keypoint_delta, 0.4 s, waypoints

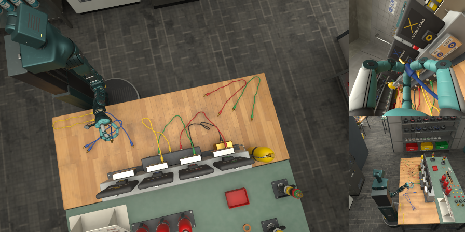R -354 1115 24, 47 3 -88, 2 100 5, 15, tips 0 -13 133, 15 8 136, -15 8 137. Base. Camera 1482, 0 99 14, 100 0 0

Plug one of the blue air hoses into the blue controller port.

R529553511501528501501499503t500500501i482496488m518496488
